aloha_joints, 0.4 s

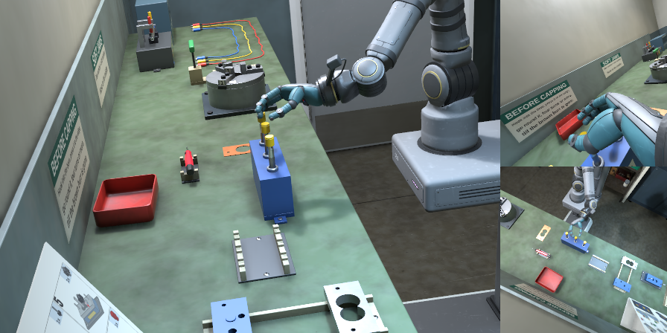R joints 68 0 108 127 72 -47 27, 502 207 185, 80 51 -31, 55 -84 3, 27, tips 13 19 104, 18 59 105, 4 60 105. Torso joints 465. Base. Camera 588 1508 685, -3 -90 -42, -99 8 -11
[1.183, -0.004, 1.884, 2.216, 1.259, -0.817, 0.466, 0.34, 0.013, 0.019, 0.104, 0.018, 0.059, 0.105, 0.004, 0.060, 0.105, 0.465, 0.000, 0.000, 0.000]

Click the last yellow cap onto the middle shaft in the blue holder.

[1.129, 0.272, 1.856, 1.997, 1.732, -0.774, -0.765, 0.34, 0.013, 0.019, 0.104, 0.018, 0.059, 0.104, 0.003, 0.060, 0.105, 0.466, 0.000, 0.000, 0.000]
